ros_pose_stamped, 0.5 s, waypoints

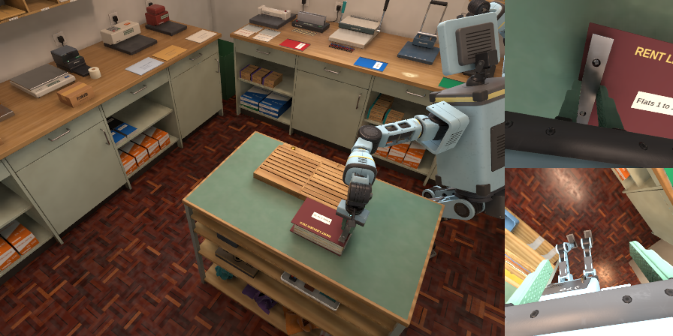R 382 -202 434, 0 0 -100, 0 -100 0, 110. L -91 803 86, -1 0 -100, 86 52 -1, 23. Base. Camera -629 1488 1166, 65 -32 -69, -44 -90 0
right_pose: {position: {x: 0.3818, y: -0.2018, z: 0.4340}, orientation: {x: -1.000, y: 0.000, z: 0.000, w: 0.000}}
right_gripper: {position: 0.1100}
left_pose: {position: {x: -0.0908, y: 0.8033, z: 0.0862}, orientation: {x: -0.491, y: -0.871, z: 0.002, w: 0.003}}
left_gripper: {position: 0.0230}
base: {forward: 0.0000, left: 0.0000, turn_left: 0.000}

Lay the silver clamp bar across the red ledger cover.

right_pose: {position: {x: 0.3811, y: -0.2018, z: 0.4344}, orientation: {x: -1.000, y: 0.000, z: 0.000, w: 0.001}}
left_pose: {position: {x: -0.0904, y: 0.8036, z: 0.0811}, orientation: {x: -0.492, y: -0.871, z: 0.001, w: 0.004}}
left_gripper: {position: 0.0000}
base: {forward: 0.0000, left: 0.0001, turn_left: 0.000}
